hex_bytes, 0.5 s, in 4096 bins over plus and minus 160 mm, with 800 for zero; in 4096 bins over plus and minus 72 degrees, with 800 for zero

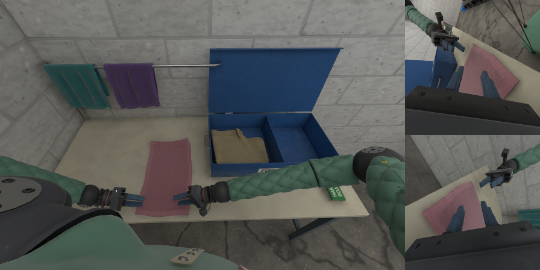R -107 774 281, -92 39 -3, -39 -91 16, 38. L -276 775 276, 92 39 3, -38 90 -20, 40. Base. Head 20 49. Camera 860, 0 76 65, 100 0 0

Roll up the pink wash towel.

85476985D7FA7FAD6FA6E8408838577FF8032B5A28800800800800800
